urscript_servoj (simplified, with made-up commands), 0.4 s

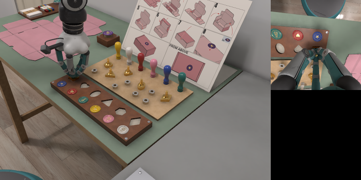R joints 7 36 121 7 29 -67, 465 -32 45, -10 7 -99, 58 81 -1, 3, tips 0 -7 147, 8 -2 148, 6 8 148, -6 8 147, -8 -1 147. Torso joints 726. Camera 248 -753 527, 43 67 -61, 85 -53 1
servoj([0.1156, 0.6344, 2.1122, 0.1156, 0.5063, -1.1658])
rq_move(251)
set_thumb([0.000, -0.007, 0.147])
set_index([0.008, -0.002, 0.148])
set_middle([0.006, 0.008, 0.148])
set_ring([-0.006, 0.008, 0.147])
set_little([-0.008, -0.001, 0.147])
set_torso([0.726])

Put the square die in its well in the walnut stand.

servoj([0.0848, 0.6014, 2.1949, 0.0297, 0.3568, -1.0584])
rq_move(249)
set_thumb([0.000, -0.009, 0.147])
set_index([0.010, -0.002, 0.148])
set_middle([0.006, 0.009, 0.148])
set_ring([-0.006, 0.009, 0.147])
set_little([-0.009, -0.001, 0.147])
